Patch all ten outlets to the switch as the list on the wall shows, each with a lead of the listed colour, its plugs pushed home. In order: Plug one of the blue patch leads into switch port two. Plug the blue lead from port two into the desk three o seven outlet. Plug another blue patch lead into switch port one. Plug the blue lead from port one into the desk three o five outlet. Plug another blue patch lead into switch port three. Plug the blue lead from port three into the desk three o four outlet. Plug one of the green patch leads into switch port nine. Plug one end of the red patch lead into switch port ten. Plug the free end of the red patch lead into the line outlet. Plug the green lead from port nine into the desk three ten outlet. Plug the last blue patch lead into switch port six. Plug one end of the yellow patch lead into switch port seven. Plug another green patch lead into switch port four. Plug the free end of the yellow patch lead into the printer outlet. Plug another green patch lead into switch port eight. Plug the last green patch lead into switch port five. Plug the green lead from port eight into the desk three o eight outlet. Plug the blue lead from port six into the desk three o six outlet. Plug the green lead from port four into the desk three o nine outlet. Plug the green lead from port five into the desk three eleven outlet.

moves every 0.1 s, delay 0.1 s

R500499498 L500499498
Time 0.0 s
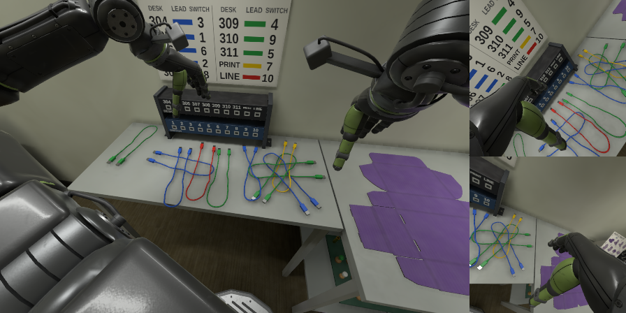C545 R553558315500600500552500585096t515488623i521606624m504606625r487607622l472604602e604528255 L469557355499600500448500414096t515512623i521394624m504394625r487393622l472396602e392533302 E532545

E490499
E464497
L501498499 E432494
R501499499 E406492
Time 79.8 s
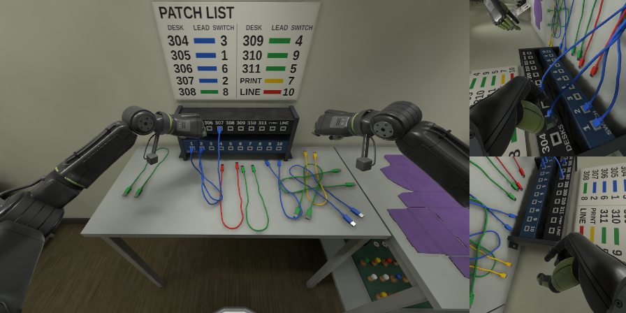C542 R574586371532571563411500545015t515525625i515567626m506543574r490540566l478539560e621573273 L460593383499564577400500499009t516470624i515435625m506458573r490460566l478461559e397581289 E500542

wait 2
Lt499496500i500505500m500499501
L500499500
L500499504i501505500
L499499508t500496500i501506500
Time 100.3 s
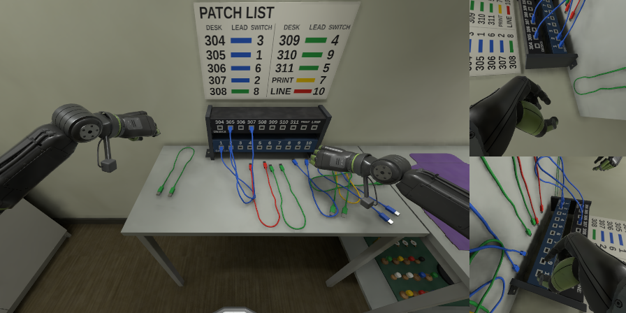C542 R576611368514557581401500517015t515525625i515567626m506543574r490540566l478539560e626578260 L421587369466570562413500451015t515474624i515432625m507457574r490460566l478461559e377574269 E500542

hold
hold
hold
R501510516
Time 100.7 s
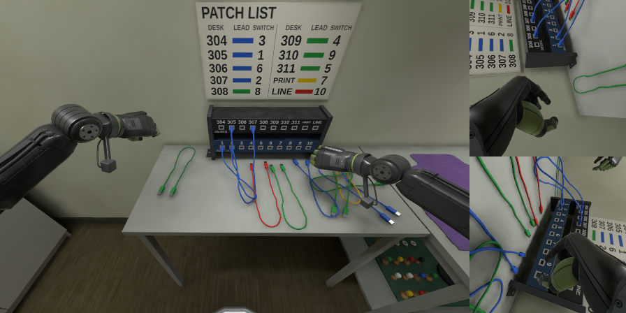C542 R576611368514557581401500517015t515525625i515567626m506543574r490540566l478539560e626578260 L421587369466571562413500452015t515474624i515432625m507457574r490460566l478461559e378574269 E500542

R502522532
R501527537
R502527534
R503526526
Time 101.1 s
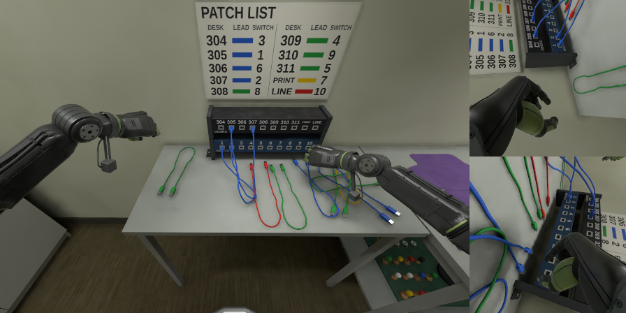C542 R577622383514558581401500517015t515525625i515567626m506543574r490540566l478539560e617587271 L421587369466571562413500452015t515474624i515432625m507457574r490460566l478461559e378574269 E500542

R503523516
R501514507
hold
R500499499
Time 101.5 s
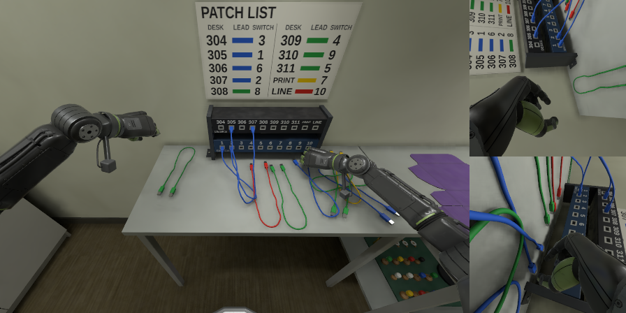C542 R577629388514557581401500517015t515525625i515567626m506543574r490540566l478539560e612591275 L421587369466570562413500452015t515474624i515432625m507457574r490460566l478461559e378574269 E500542

hold
R501500499
R503505501
R505510503
R504512504500499500500
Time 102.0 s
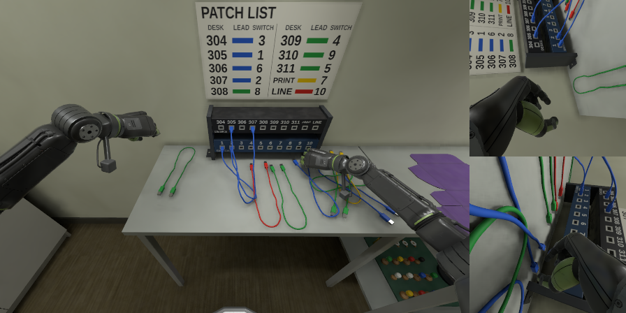C542 R579632389514557581401500517015t515525625i515567626m506543574r490540566l478539560e611593275 L421587369466571562413500452015t515474624i515432625m507457574r490460566l478461559e378574269 E500542

R501511503
R500506500
R500501499
hold
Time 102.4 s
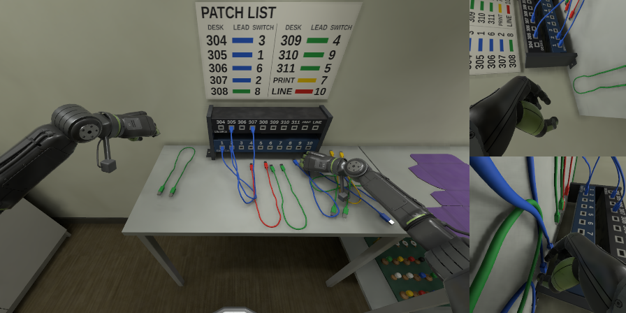C542 R579635390513557581401500516015t515525625i515567626m506543574r490540566l478539560e609595276 L421587369466571562413500452015t515474624i515432625m507457574r490460566l478461559e378574269 E500542

hold
Rt500507500i500494500
hold
Ri500494500
Rt500506500i501494500
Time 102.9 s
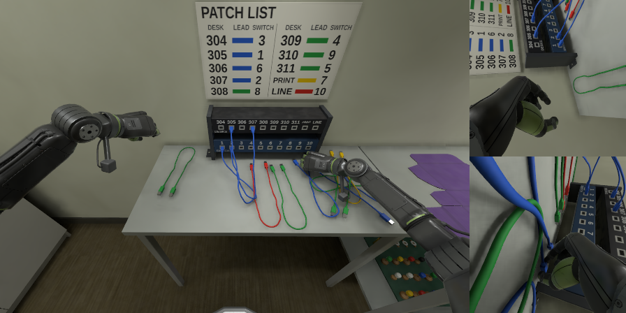C542 R579635390513557581401500516006t515532625i515562626m506543574r490540566l478539560e609595276 L421587369466571562413500452015t515474624i515432625m507457574r490460566l478461559e378574269 E500542

Rt500505500i501494500
Rt500505500i501494500
Rt500505498i500494498r500500499
Rt501512495i502488495m500500497r500500497l501501498
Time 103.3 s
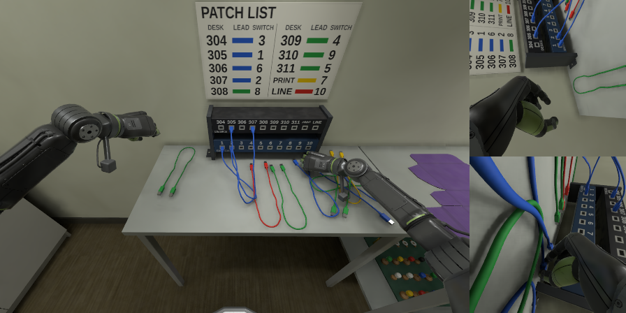C542 R579635390513557581401500516003t515534625i516559627m506543574r490540566l478539560e609595276 L421587369466571562413500452015t515474624i515432625m507457574r490460566l478461559e378574269 E500542

Rt502519493i503482492
Rt502520492i503482492m500500497r500500497l501500497
Rt502519493i503482493m500500497r500500497l501500497
Rm500500497r500500497
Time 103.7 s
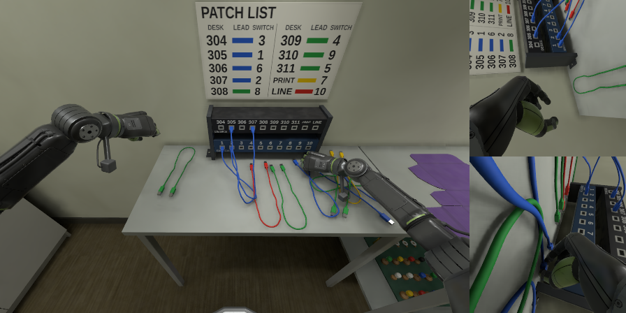C542 R579635390513557581401500516001t515535624i516558625m506544571r490540563l479539557e609595276 L421587369466571562413500452015t515474624i515432625m507457574r490460566l478461559e378574269 E500542

Rm500500497r500500497l500500498
Rm500500497r500500497l500500498
hold
R500496497m500500497r500501497l500501498
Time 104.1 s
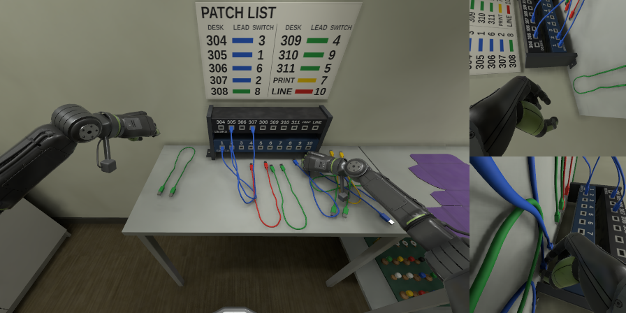C542 R579635390513557581401500516001t515535624i517558626m506544567r490540559l479540554e609595276 L421587369466571562413500452015t515474624i515432625m507457574r490460566l478461559e378574269 E500542

R499482484
R496469472500499500500m500500497l500501498
R480467476500497500500e519479489
R463470488499496500500m500501498r499501499
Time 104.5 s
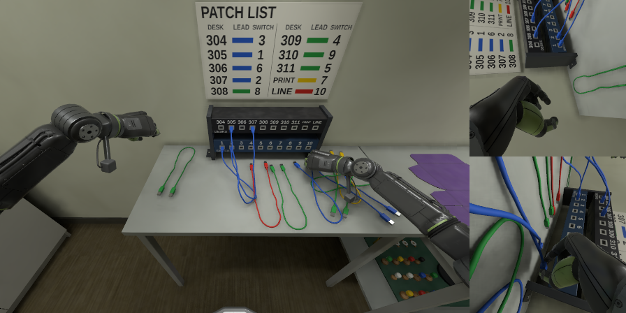C542 R575625382512557581401500514001t515535624i517558626m506544564r490541557l478541552e617588271 L421587369466570562413500452015t515474624i515432625m507457574r490460566l478461559e378574269 E500542

R456472495499495500500
R454473495499495501500t503518494m500501499l500501499
R455472494499495501500r500502499
R455472494499494500500
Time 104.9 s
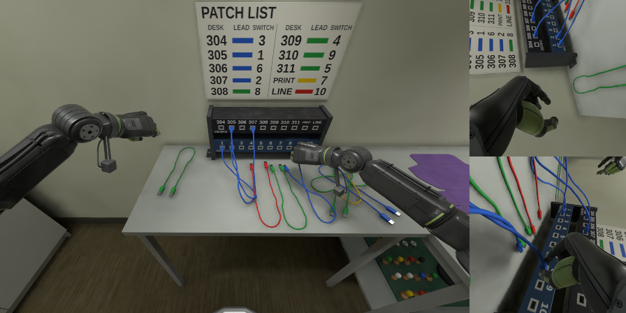C542 R553612379505559581400500506002t515535624i517558626m506545563r490542556l478542551e615585276 L421587369466571562413500452015t515474624i515432625m507457574r490460566l478461559e378574269 E500542

R455473494499494500500
R456477495499495500500
R463493502499496501500
R470510507
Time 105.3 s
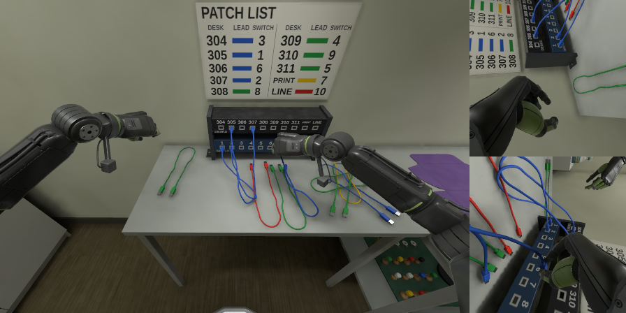C542 R535606379499560580400500499002t515535624i517558626m506545563r490543556l478542551e608585285 L421587369466571562413500451015t515474624i515432625m507457574r490460566l478461559e378574269 E500542

R469511506
R464505502
R462500499
R461499499t501519493i502481492
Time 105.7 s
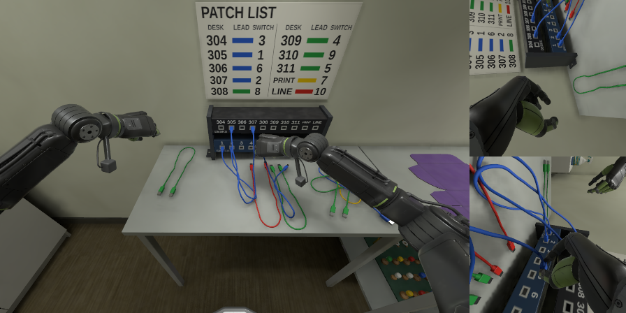C542 R521609380499560580400499499002t515535624i517558626m506545563r490543556l478542551e597590291 L421587369466571562413500452015t515474624i515432625m507457574r490460566l478461559e378574269 E500542

R461500499
R462502500
R471506503
R483512507
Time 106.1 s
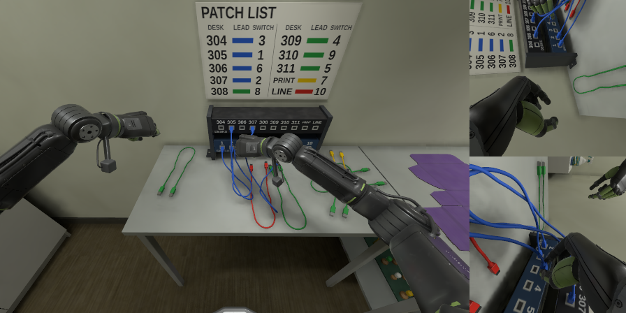C542 R505611381499560580400499499001t514535624i516558625m506545563r490543556l478542551e586592296 L421587369466571562413500452015t515474624i515432625m507457574r490460566l478461559e378574269 E500542

R497515510
R507515510
R507509506
hold
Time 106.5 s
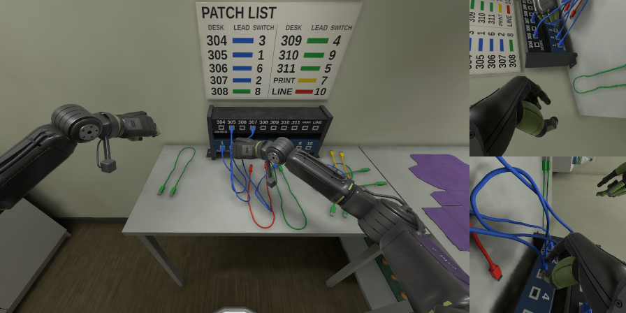C542 R506617385498560580400499499001t514535624i516558625m506545563r490543556l478542551e584594297 L421587369466571562413500452015t515474624i515432625m507457574r490460566l478461559e378574269 E500542

R501499500
hold
hold
R500501502500500503500t502518494i503482493
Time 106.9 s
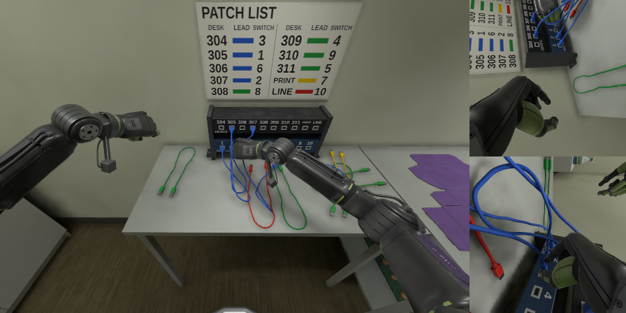C542 R506617385498560580400499499001t514535624i516558625m506545563r490543556l478542551e584593297 L421587369466571562413500452015t515474624i515432625m507457574r490460566l478461559e378574269 E500542

R500504504499500507500
R501503505499500506500t502517494i503483493
R501501504500500503500
R500500504i503483494
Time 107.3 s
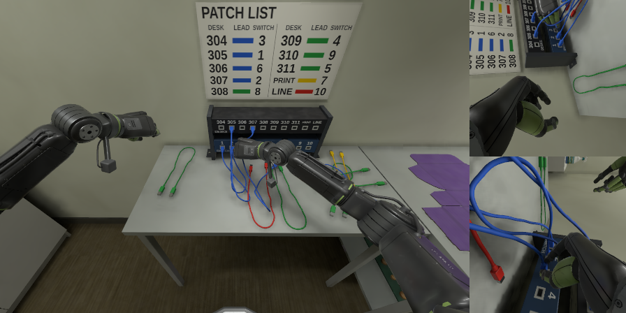C542 R506618387494560580400492499002t514535624i516558625m506545563r490543556l478542551e583594296 L421587369466571562413500452015t515474624i515432625m507457574r490460566l479461559e378574269 E500542

R500500504
R500499503
R501499503500500500500
R501499503
